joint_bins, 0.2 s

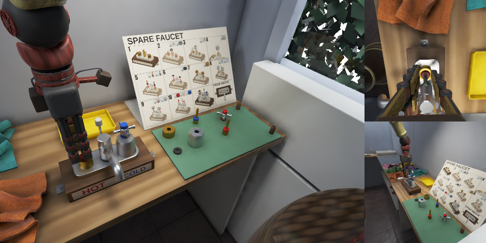R joints -44 24 38 87 -1 31 -67, 438 391 973, 0 -1 -100, 93 36 0, 24. Torso joints 380. Camera 57 256 1350, 76 -20 -62, -19 -98 9

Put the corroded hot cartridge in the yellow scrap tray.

128 128 128 128 128 128 128 46 128
